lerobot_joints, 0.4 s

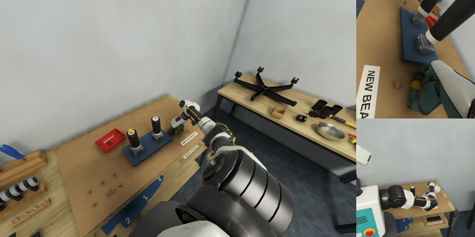R joints 21 48 57 82 -77 -81, 417 -526 5, 0 0 -100, 62 78 0, 14, tips 17 27 106, 18 66 107, 6 45 63, -10 43 56, -22 41 50. Torso joints 336. Base. Head -51 42. Camera 64 -71 701, 43 -57 -70, -78 -62 3
{"j1.pos": 20.7, "j2.pos": 48.0, "j3.pos": 57.1, "j4.pos": 81.6, "j5.pos": -77.2, "j6.pos": -81.0, "grip.pos": 14, "thumb_x.pos": 17.0, "thumb_y.pos": 26.6, "thumb_z.pos": 106.4, "index_x.pos": 18.3, "index_y.pos": 66.1, "index_z.pos": 107.3, "middle_x.pos": 6.4, "middle_y.pos": 44.5, "middle_z.pos": 62.9, "ring_x.pos": -9.8, "ring_y.pos": 43.0, "ring_z.pos": 56.3, "little_x.pos": -22.2, "little_y.pos": 41.4, "little_z.pos": 50.5, "t1.pos": 336.1, "forward.pos": 0.0, "left.pos": 0.0, "turn_left.pos": 0.0, "pan.pos": -51.4, "tilt.pos": 42.3}

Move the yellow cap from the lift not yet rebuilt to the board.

{"j1.pos": 21.5, "j2.pos": 47.7, "j3.pos": 56.0, "j4.pos": 81.2, "j5.pos": -77.5, "j6.pos": -81.6, "grip.pos": 58, "thumb_x.pos": 10.5, "thumb_y.pos": -0.3, "thumb_z.pos": 120.9, "index_x.pos": 14.7, "index_y.pos": 100.3, "index_z.pos": 121.3, "middle_x.pos": 6.4, "middle_y.pos": 43.3, "middle_z.pos": 73.3, "ring_x.pos": -9.8, "ring_y.pos": 39.7, "ring_z.pos": 63.3, "little_x.pos": -21.3, "little_y.pos": 39.8, "little_z.pos": 55.4, "t1.pos": 335.9, "forward.pos": 0.0, "left.pos": 0.0, "turn_left.pos": 0.0, "pan.pos": -51.3, "tilt.pos": 42.3}
